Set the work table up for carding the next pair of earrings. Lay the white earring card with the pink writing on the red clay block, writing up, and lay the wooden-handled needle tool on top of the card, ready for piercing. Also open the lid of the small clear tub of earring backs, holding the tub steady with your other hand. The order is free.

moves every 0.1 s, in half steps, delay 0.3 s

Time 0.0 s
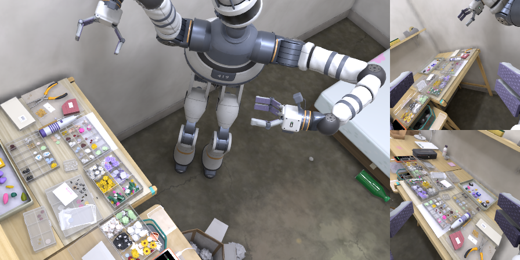C556 R450744487477536410406468511120e492688489 L578744431404515524528541587120e680732467

hold
R501502498502498501500
R499512496507492498500
R502528490518484496500e495506490
R501546485532472493500e496512482
R501562481545460493500e495516473
R496578482557448495500e491524465
R490586481566436501500e491528461
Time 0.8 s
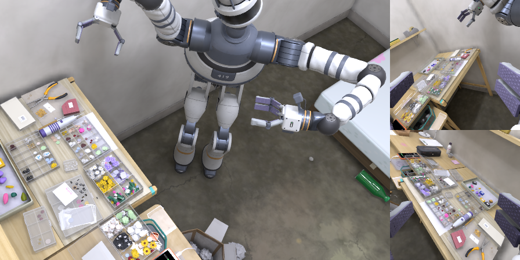C556 R450747486483541411405469504120e491689488 L578744431404515524528542587120e680732467

R479594482573426505500e491536454
R465596474574416514500e491542450
R447594459568408525500e493546449
R433588433560402535500e498548448
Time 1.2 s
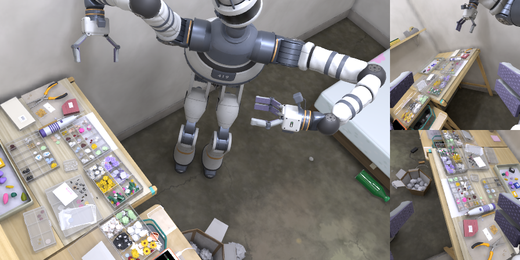C556 R450761482513571431410479462120e489693482 L578744431404515524528541587120e680732467

R424584400546398542500e499550449
R424580357532396548500e501552451
R437572322512398549500e501552456
R459562289496402547500e506552460
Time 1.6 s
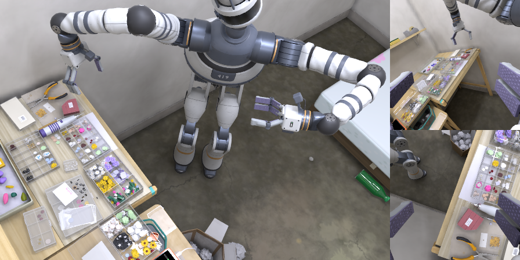C556 R440780474529595486453501412120e486702473 L578744431404515524528541587120e680733467

R485546273482412544500e509548465
R511528272470422540500e513540471
R528512282464434534500e506536477
R539496312463446527500e505526485
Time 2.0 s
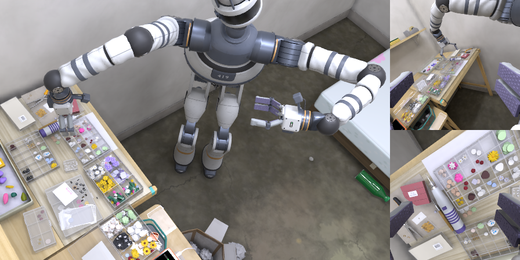C556 R428795442499599511520511403120e485714463 L578744431404515524528541587120e680733467

R540486342463458521500e505520487
R536484383469470514500e505514491
R527486420476480508500
R514490456
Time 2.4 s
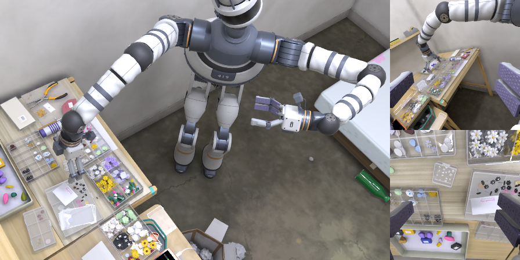C556 R432799400476596487561504421120e486723458 L578744431404515524528542587120e680732467

R504494484493496502500
hold
hold
R498502495500500500460
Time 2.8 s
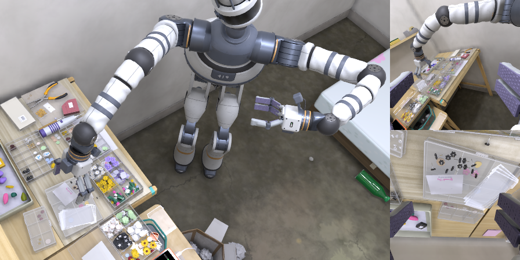C556 R437796383473591469572497430120e487726456 L578744431404515524528541587120e680733467

R495506490500500500460
R492510487500500500460
R493510485
R493508485
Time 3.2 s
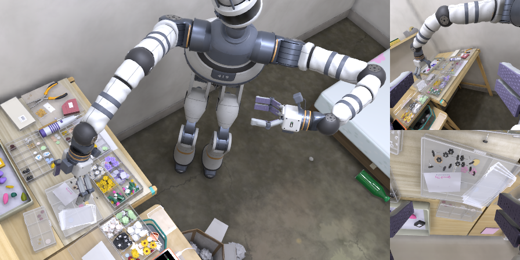C556 R437796382473591467572497431120e487726456 L578744431404515524528542587120e680733467

R493506485498500499460
R493508485498500499460
R495512485500500500460
R495530490499500502460
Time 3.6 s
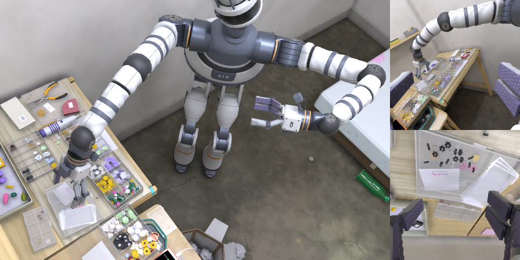C556 R436798379473591468572497431086e485733455 L578744431404515524528541587120e680733467

R497546497499500502460
R500544500
R501526498
R501512498
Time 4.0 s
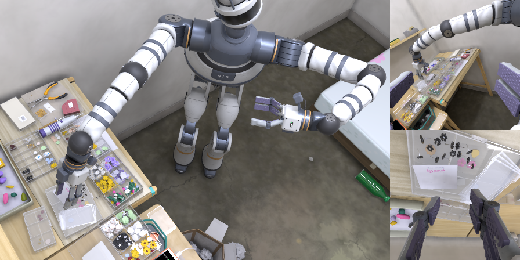C556 R435801377473591468572497431040e483741454 L578744431404515524528541587120e680733467

hold
hold
R497502501
R496500505
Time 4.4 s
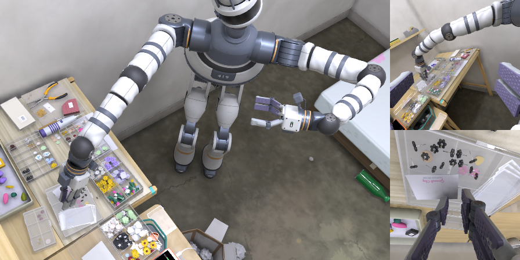C556 R435806376473591467572497431021e483744454 L578744432404515524528542587120e680733467

R493500508
R490500509
R488500510
R484500514
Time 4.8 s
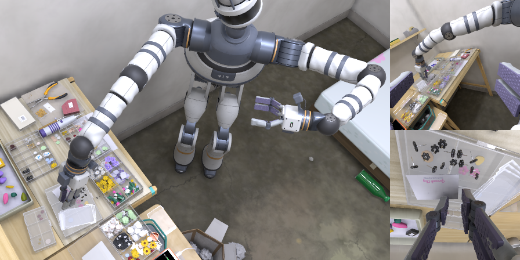C556 R435806377473591467572497431021e483743454 L578744431404515524528541587120e680733467

R484500515
R484500515
R484500513
R486500514
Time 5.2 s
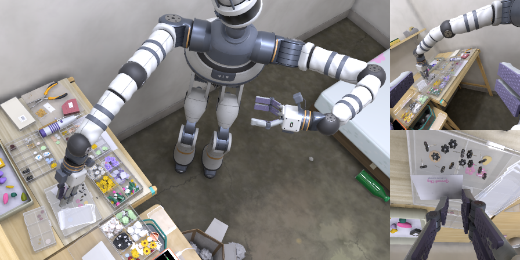C556 R432806379473591467572497431021e482741454 L578744431404515524528541587120e680733467

R486500514
R486500514
R490500509
hold
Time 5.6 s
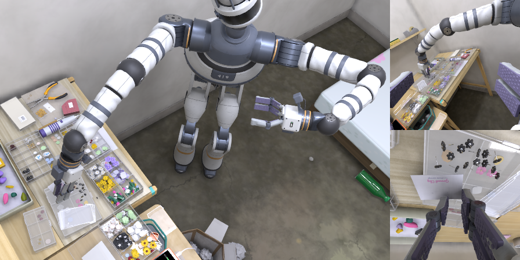C556 R429806382473591467572497431021e481738456 L578744431404515524528541587120e680733467

hold
hold
R498486506489500490503
R495472513476500478500
R490472526470502472500
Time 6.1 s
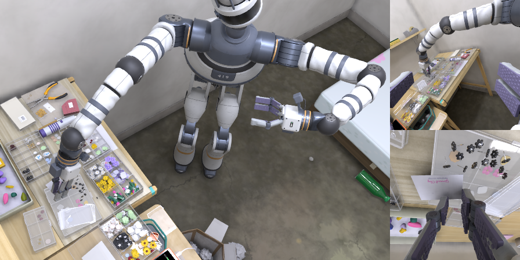C556 R427806384473591467572497431021e480736456 L578744431404515524528541587120e680733467

R487484536468502471500
R486494538470502472500
R485498535470500472500
R483502530470500472500
